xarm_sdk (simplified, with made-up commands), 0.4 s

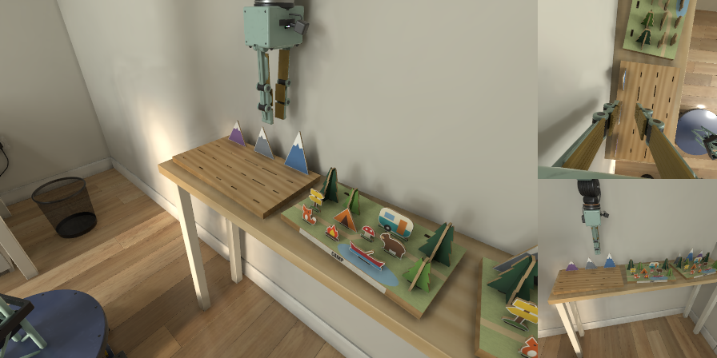R 707 469 940, 1 0 -100, -53 -85 -1, 38. Camera 844 -232 1184, -18 82 -54, 98 21 0
arm.set_servo_cartesian([706.8, 469.3, 939.9, -179.6, -0.7, -32.1])
arm.set_gripper_position(184)

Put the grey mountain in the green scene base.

arm.set_servo_cartesian([661.1, 506.3, 912.7, -179.9, -0.2, -31.4])
